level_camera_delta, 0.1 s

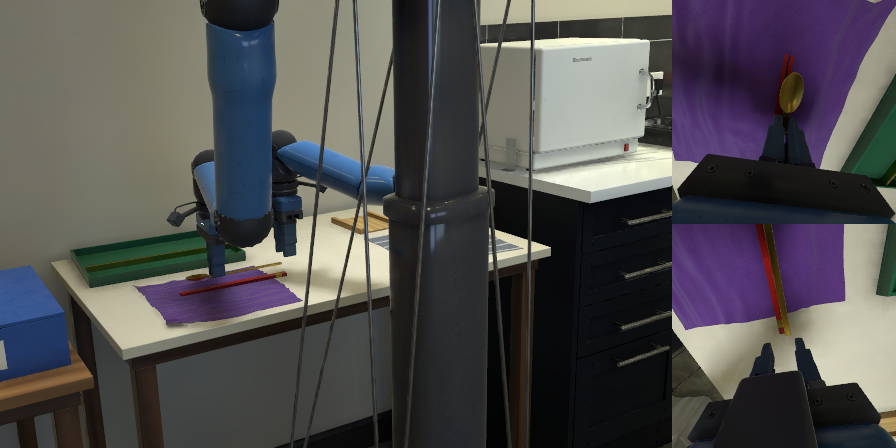R -129 506 1686, 0 100 0, -46 0 89, 32. L -272 529 1620, -2 100 5, -46 -6 89, 8. Base. Camera 568, -1 26 97, 100 4 0

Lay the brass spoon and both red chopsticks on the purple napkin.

R502500502500500500500 L508507497500500500492 B500500500
